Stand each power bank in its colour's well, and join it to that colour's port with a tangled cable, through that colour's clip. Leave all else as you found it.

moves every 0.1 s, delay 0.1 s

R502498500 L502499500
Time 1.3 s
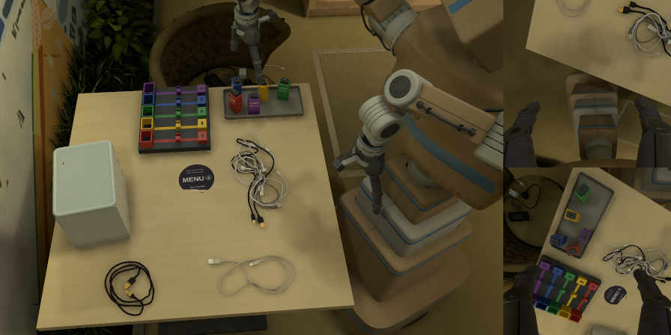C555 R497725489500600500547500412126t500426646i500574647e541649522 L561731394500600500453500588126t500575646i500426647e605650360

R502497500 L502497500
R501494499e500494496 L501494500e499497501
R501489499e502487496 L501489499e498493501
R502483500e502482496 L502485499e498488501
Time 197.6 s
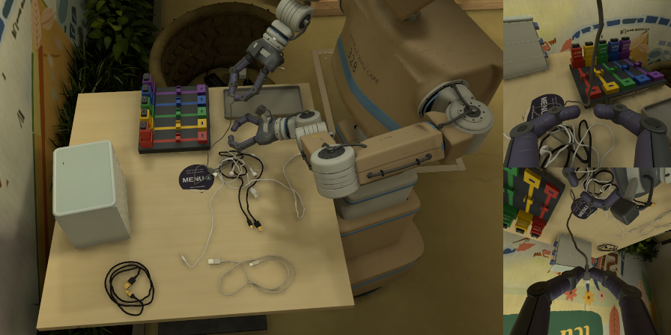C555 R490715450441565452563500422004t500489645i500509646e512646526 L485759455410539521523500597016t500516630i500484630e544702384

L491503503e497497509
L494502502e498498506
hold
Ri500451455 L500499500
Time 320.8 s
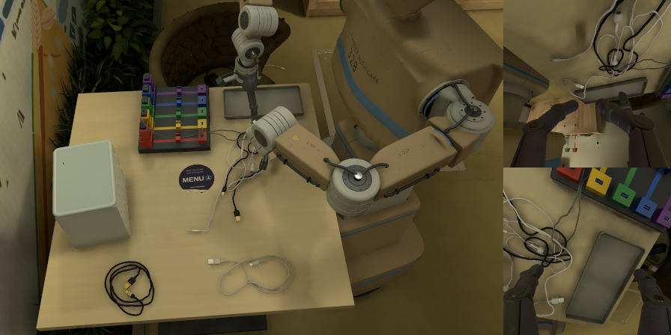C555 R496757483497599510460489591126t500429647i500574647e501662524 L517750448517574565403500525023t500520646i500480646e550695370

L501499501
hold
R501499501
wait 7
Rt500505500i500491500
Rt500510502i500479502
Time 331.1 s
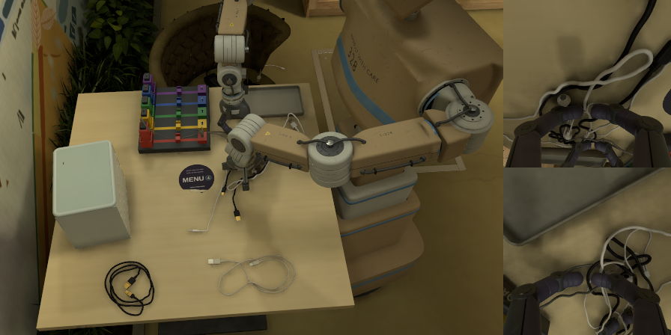C555 R492782469510598484590484459009t500487630i500512631e494692529 L496782442502591541401506491008t500513630i500488630e542701391

hold
Ri500500499
hold
hold
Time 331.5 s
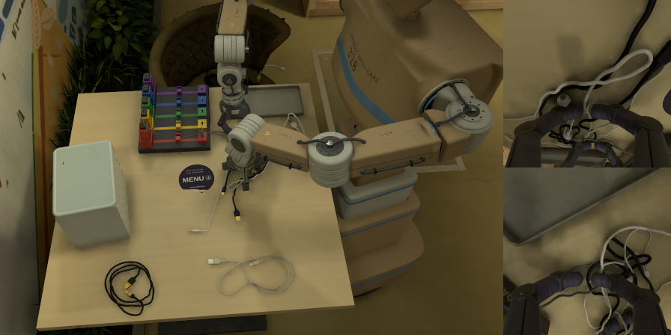C555 R492782469510598484590484459008t500487630i500512630e494692529 L496782442502591541401506491009t500513630i500488630e542701391

hold
Ri500500501
hold
hold
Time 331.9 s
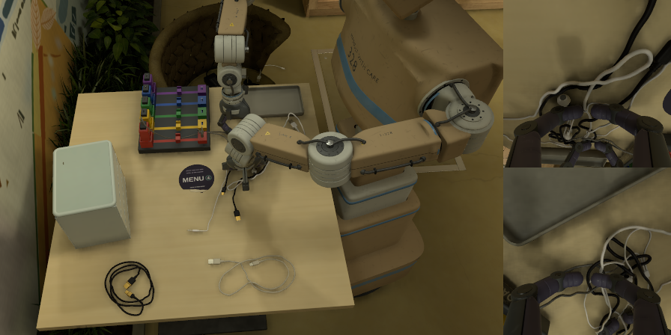C555 R492782469510598484590485459009t500487630i500512630e494692529 L496782442502591541401506491009t500513630i500488630e542701391

hold
Li500498501
hold
hold
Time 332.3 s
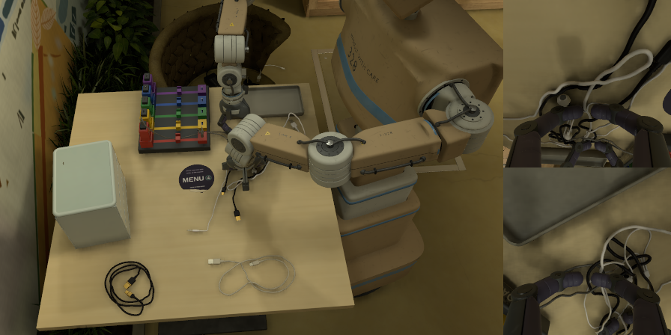C555 R492782469510598484590485459008t500487630i500512631e494692529 L496782442502591541401506491009t500513630i500488631e542701391

hold
Rt500505500i500495500 Lt500495500i500504500
Li500505500
Rt500505500i500495500 Li500505500
Rt500504500i500495500 Lt500496500i500505500
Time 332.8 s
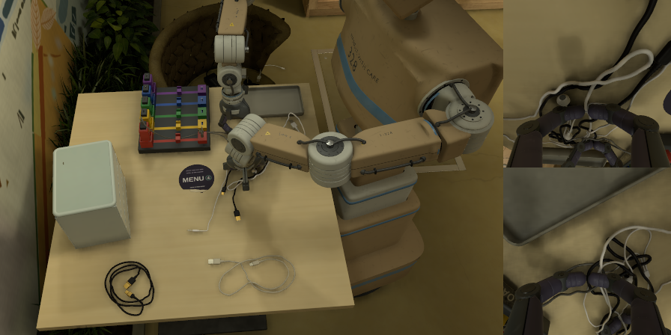C555 R492782469510598484590485459001t500491630i500509631e494692529 L496782442502591541401506491002t500509630i500490631e542701391

Rt500504500i500495500 Li500505500
Rt500504500i500494500 Lt500496500i500506500
Rt500501499i500498499 Lt500500499i500502498
Rt500507494i500488492 Lt500494495i500511492
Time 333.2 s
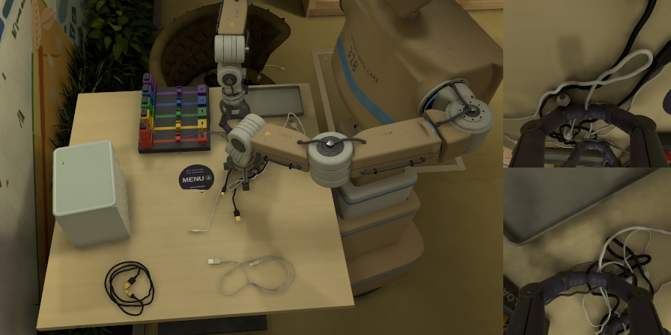C555 R492782469510598484590485459000t500493632i500507633e494692529 L496782442502591541401506491000t500507631i500492632e542701391

Rt500513490i500480485 Lt500488491i500520486
Rt500518486i500474479 Lt500487491i500520486
Rt500517487 Lt500488493i500518488
hold
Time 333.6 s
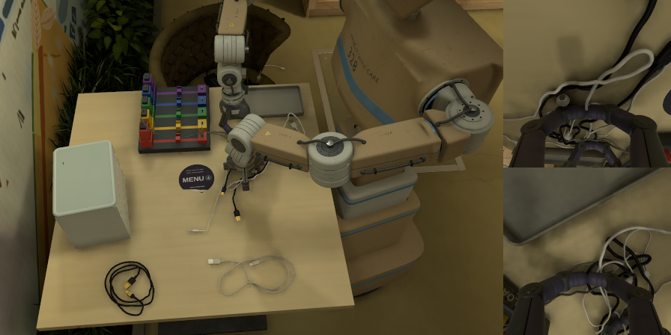C555 R492782469510598484590484459000t500493631i500507632e494692529 L496782442502591541401506491000t500507630i500493631e542701391

hold
Lt500489492i500519487
hold
R501497502 L502498500
R500495505 L502497500
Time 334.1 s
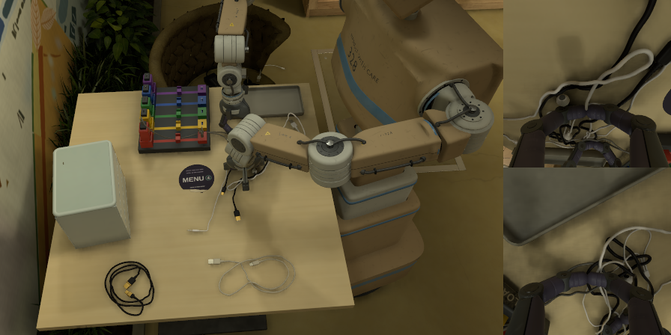C555 R492782469510598484590484459000t500493631i500507632e494692529 L496782442502591541401506491000t500507630i500493631e542701391

R498494507499499501500 L502496500t500490493i500517489
R498493509498497502500 L502496500t500493495i500513492
R497492512496493504500 L502497500
R496492515493490506500
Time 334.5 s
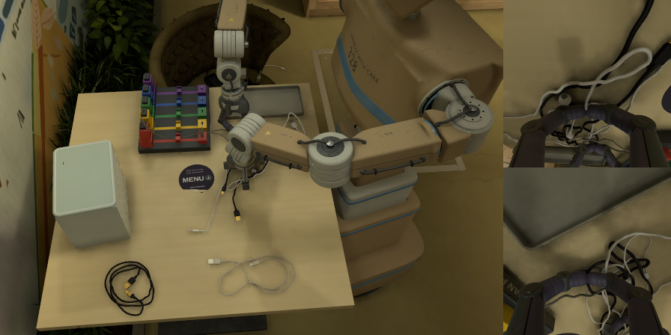C555 R491780472509598483591485461000t500493631i500507632e494690533 L496781442501591541401506491000t500507630i500493631e542701391

R495492516492488506500 L502498500t500492495
R495492517492487507500
R496492517492487507500
R496492516492488507500
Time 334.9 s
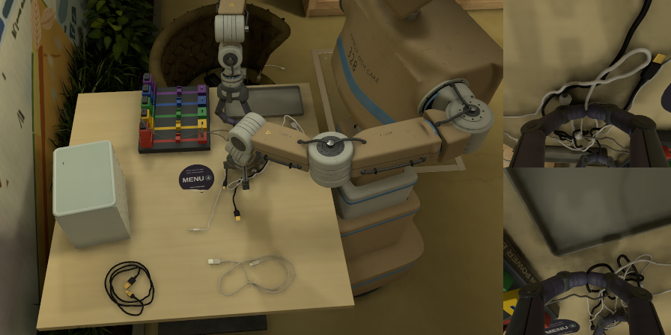C555 R488777479503596473597491479000t500493631i500507632e494689547 L496781442501591541401506491000t500507630i500493631e542701391

R496493513492489506500
R497494510494491505500
R499496506497495503500
R501498502
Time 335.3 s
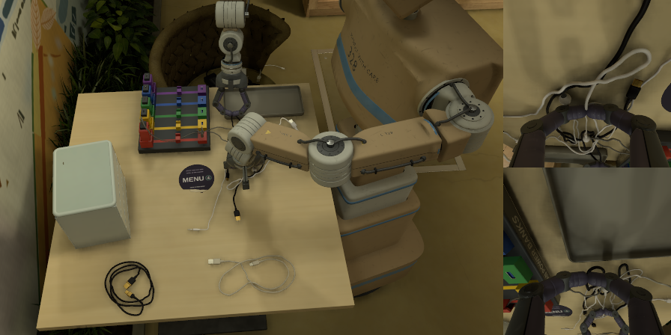C555 R486774485499593463600499496000t500493631i500507632e497689560 L496781442502591541401506491000t500507630i500493631e542701391

hold
hold
hold
hold
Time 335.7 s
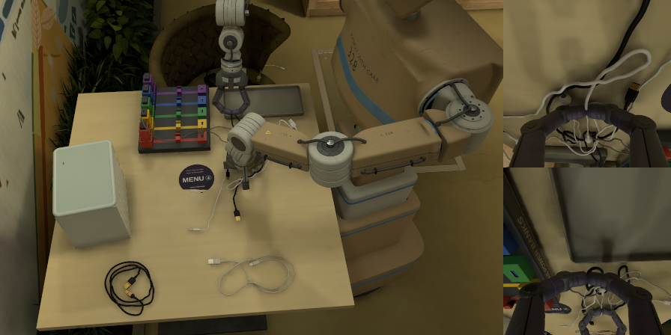C555 R486774485499593462600500497000t500493631i500507632e497689561 L496781442502591541401506491000t500507630i500493631e542701391

hold
hold
hold
hold
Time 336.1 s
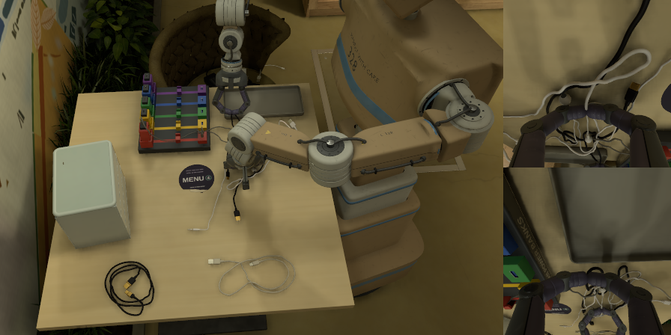C555 R486774485499593462600500497000t500493631i500507632e497689561 L496781442502591541401506491000t500507630i500493631e542701391

hold
hold
hold
hold
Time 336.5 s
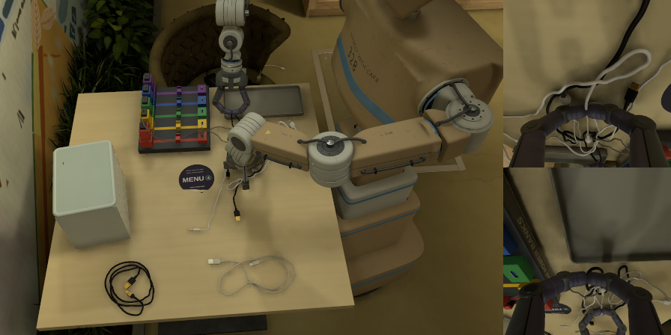C555 R486774485499593462600500497000t500493631i500507632e497689561 L496781442502591541401506491000t500507630i500493631e542701391

R501498501
R501498504501500500500
R500497509e500495503
R499496513502500500500
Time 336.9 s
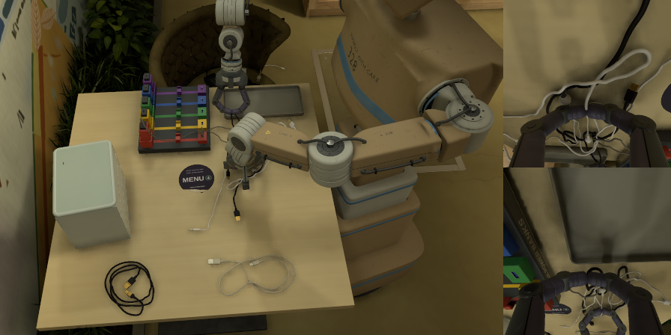C555 R486774486499593463600500497000t500493631i500507632e498689562 L496781442502591541401506491000t500507630i500493631e542701391

R499495516503500500500
R499495517503500500500
R499495517503500500500
R499496518503500500500
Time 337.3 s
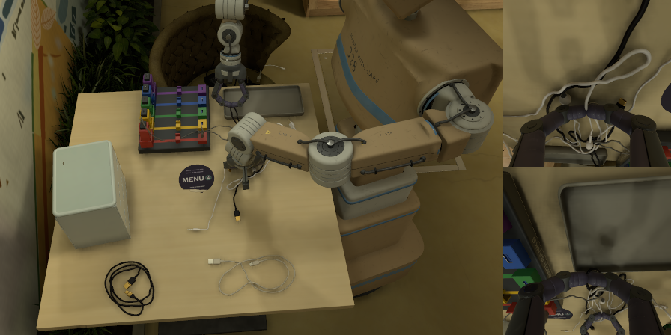C555 R485773493499594466600500497000t500493631i500507632e499687566 L496781442502591541401506491000t500507631i500493631e542701390

R499496517503500500500
R499495517503499500500
R499495517503499500500
R499495517503500500500
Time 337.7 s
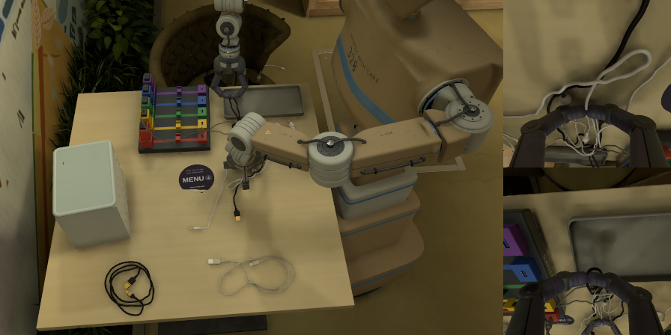C555 R485772500499595469600500497000t500493631i500507632e501685570 L496781442502591541401506491000t500507631i500493631e542701390

R499496516503500500500
R499496514502500500500
R500497511502500500500
R501497506
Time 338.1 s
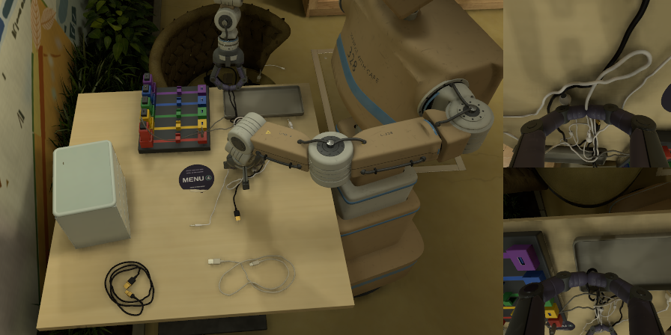C555 R484770508500596473600500497000t500493631i500507632e503684574 L496781442502591541401506491000t500507631i500493631e542701390

hold
hold
hold
R501499500
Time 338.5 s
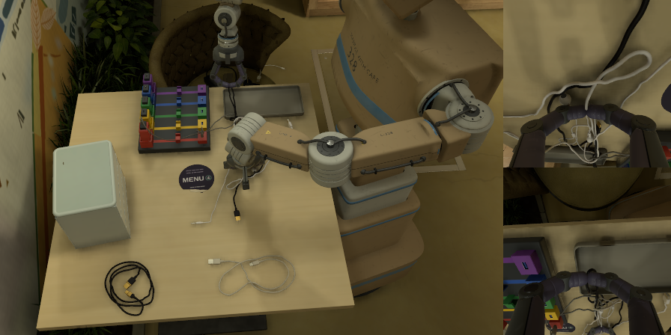C555 R484770510500597474600500497000t500493631i500507632e504684575 L496781442502591541401506491000t500507631i500493631e542701390

hold
hold
hold
hold
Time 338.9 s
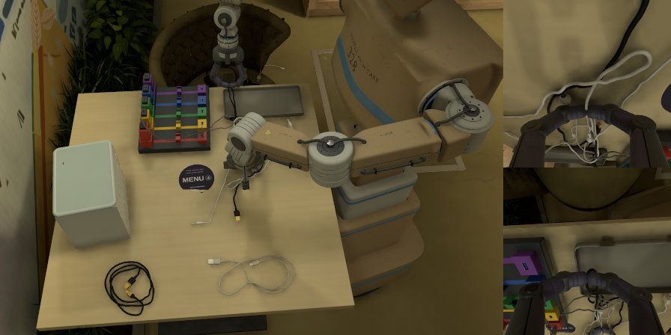C555 R484770510500597474600500497000t500493631i500507632e504684575 L496781442502591541401506491000t500507631i500493631e542701390

R501498500
R501498501
R500497503
R500497504
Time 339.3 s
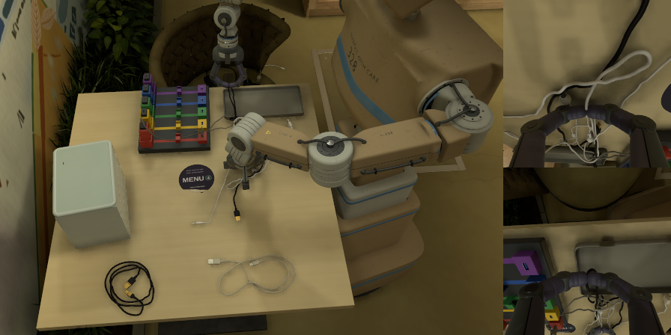C555 R483770510500597474600500497000t500493631i500507632e504684575 L496781442502591541401506491000t500507631i500493631e542701390

R500497505
R500497505
R500497505
R500498505
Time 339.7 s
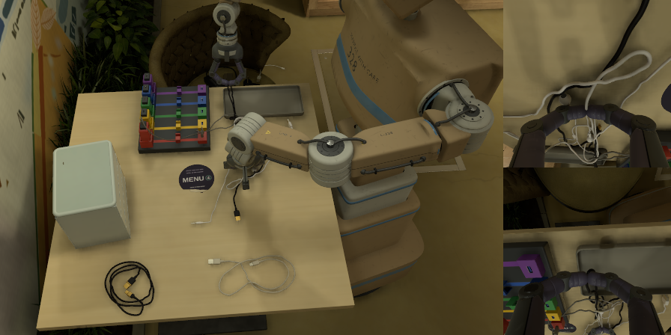C555 R483769512500597474600500497000t500493631i500507632e505684576 L496781442502591541401506491000t500507631i500493631e542701390

R500498505
R500497505
R500497505
R500497505
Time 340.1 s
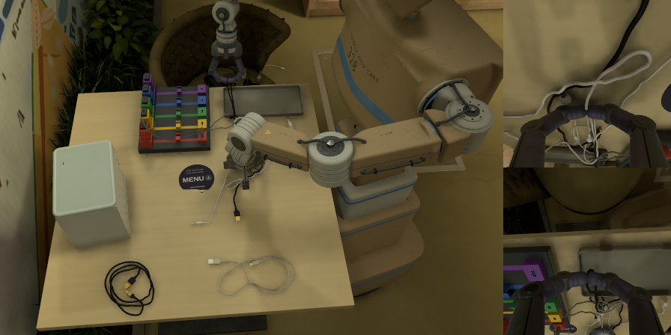C555 R482769514500597474600500497000t500493631i500507632e506684578 L496781442502591541401506491000t500507631i500493631e542701390

R500497505
R500497505
R500497505
R500497505
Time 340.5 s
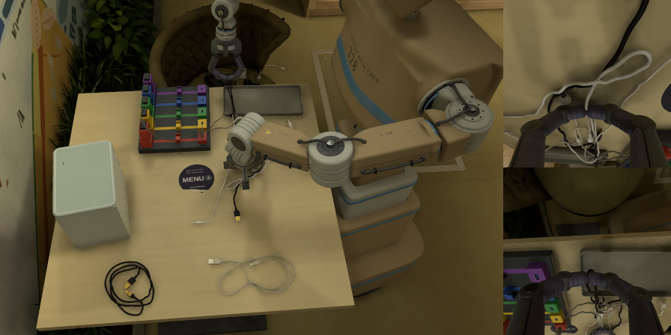C555 R482768517500597474600500497000t500493631i500507632e507684580 L496781442502591541401506491000t500507631i500493631e542701390

R500497505
R500497505
R500497505
R500497505
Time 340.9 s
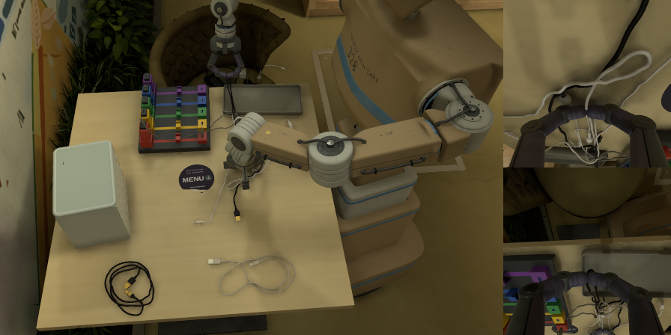C555 R482768519500597474600500497000t500493631i500507632e508684581 L496781442502591541401506491000t500507631i500493631e542701390

R499497505
R499497504
R500497504
R500497505
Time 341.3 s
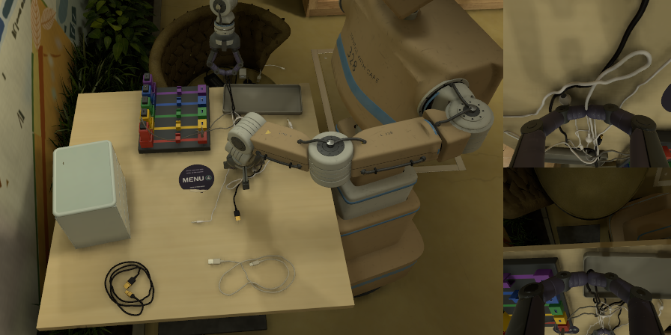C555 R481767521500597474600500497000t500493631i500507632e509684583 L496781442502591541401506491000t500507631i500493631e542701390

R500497505
R500497505
R500497505
R500497505e501496501
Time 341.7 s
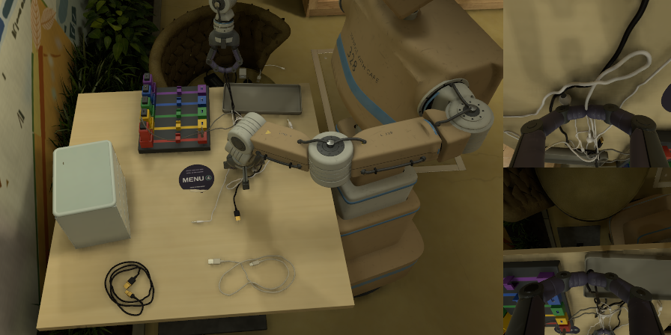C555 R480767523500597474600500497000t500493631i500507632e510684584 L496781442502591541401506491000t500507631i500493631e542701390

R501498504
Lt500491494i500514491
R501498500 Lt500490493i500517489
Lt500488492i500519487
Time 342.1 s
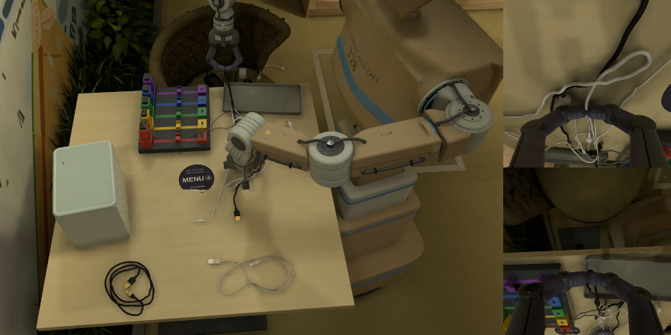C555 R480767525500597474600500497000t500493631i500507632e511683585 L496781442502591541401506491000t500507631i500493631e542701390

Lt500487490i500521485
Lt500489492i500518487
L502500499t500493494i500512491
L502501499t500501498i500502497
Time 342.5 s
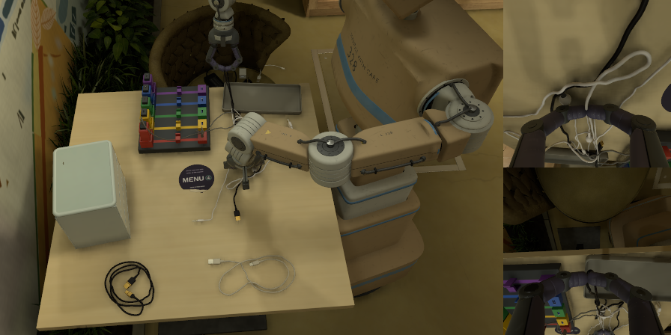C555 R480767525500597474600500497000t500493631i500507632e511683585 L496781442502591541401506491000t500507631i500493631e542701390

L502501500t500506499i500495499
L502501499t500506500i500494500
R501496500 Lt500505501i500494501
R500494500 Li500495501
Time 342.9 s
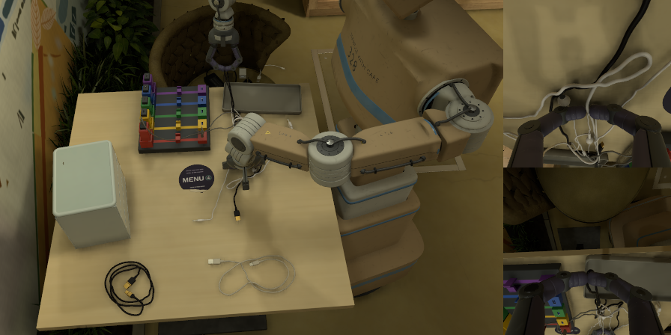C555 R480767525500597474600500497000t500493631i500507632e511683585 L496782442502591541401506491005t500512630i500491630e542701391

R500490500 L502499500t500502500i500496501
R500487500
R499485500 Lt500501500
R499484500
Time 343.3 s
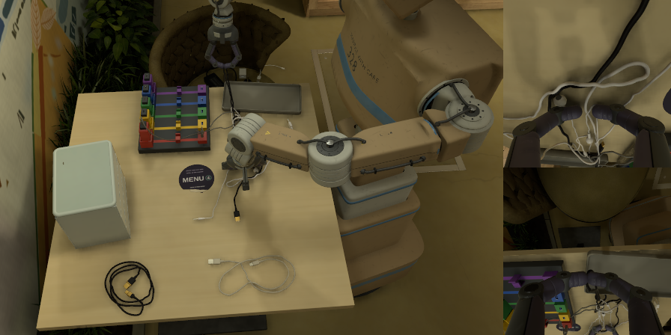C555 R479763525500597474600500497000t500493631i500507632e511682585 L496782442502591541401506491012t500514630i500486631e542701391

R499485500
R499485500 Lt500499500i500501500
R499486500
R500489500
